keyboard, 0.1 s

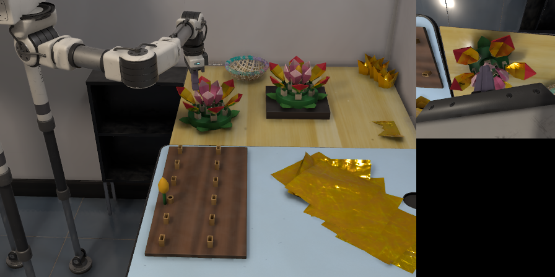R -66 813 1609, 1 100 0, -23 0 97, 0. Base. Camera 942, -1 54 84, 100 3 0

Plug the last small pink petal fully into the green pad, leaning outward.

-
